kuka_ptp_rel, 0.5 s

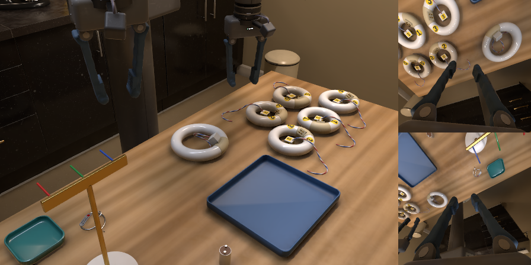R joints 96 -18 78 95 20 141 73, 450 -447 291, -16 8 -98, -48 -88 0, 35. L joints 96 14 -100 102 124 -97 77, 448 -27 147, 0 0 -100, -64 -77 0, 45. Camera 869 -795 557, -49 67 -55, 81 59 -1

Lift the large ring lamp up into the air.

R: PTP_REL {A1 3.86, A2 0.31, A3 8.52, A4 -6.99, A5 -11.45, A6 7.38, A7 7.66}
L: PTP_REL {A1 -6.38, A2 -11.59, A3 0.47, A4 -4.28, A5 -5.24, A6 -1.12, A7 -10.10}
